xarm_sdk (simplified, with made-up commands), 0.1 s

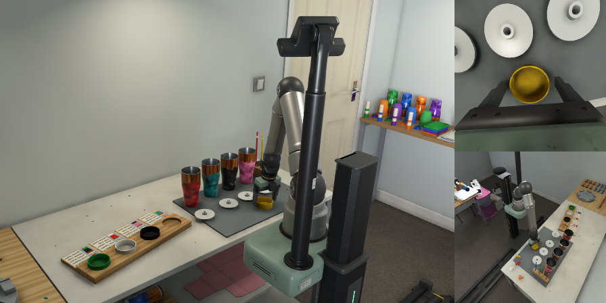R 449 -235 37, 14 -2 -99, -18 -98 0, 96. Base. Camera -766 1060 986, 70 -61 -38, -65 -76 2
arm.set_servo_cartesian([448.7, -234.5, 37.2, -180.0, -8.1, -10.1])
arm.set_gripper_position(742)
base.move(0.0, 0.0, 0.0)

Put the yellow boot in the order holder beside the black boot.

arm.set_servo_cartesian([448.7, -234.6, 37.1, -180.0, -8.1, -10.1])
arm.set_gripper_position(533)
